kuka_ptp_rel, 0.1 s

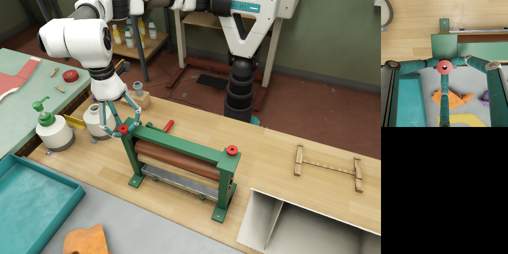R joints 110 26 -94 53 -81 100 147, 693 -150 262, 0 -1 -100, 48 88 0, 24, tips 0 -18 199, 16 9 199, -16 10 199. Torso joints 290. Base. Camera 1041 282 830, -58 -33 -75, -45 89 -5

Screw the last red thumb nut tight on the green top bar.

PTP_REL {A1 0.01, A2 0.01, A3 -0.01, A4 0.04, A5 0.00, A6 -0.01, A7 0.20}
GRIP(8.8)
